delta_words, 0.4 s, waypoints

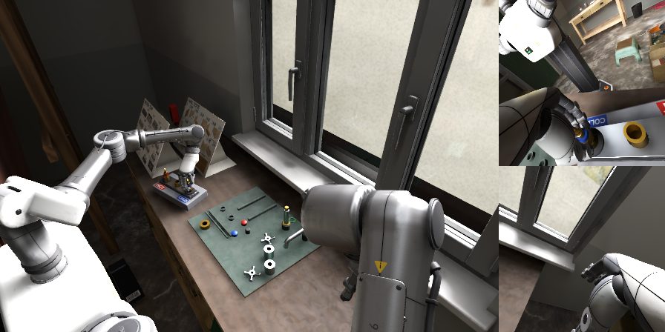R 194 466 307, 0 100 1, 96 0 27, 104, tips 9 -10 133, 25 112 135, 7 113 135, -11 113 131. L -318 820 1044, 0 100 0, 24 0 97, 21, tips 15 -29 134, 26 -67 135, 7 -67 135, -11 -46 60. Base. Camera 1690, -3 57 82, 100 5 0

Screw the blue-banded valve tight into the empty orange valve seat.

R left 1 away 1 L down 1 away 1 ccw 40 open 16t499506500i499489500m500488500r500501506 B500500500
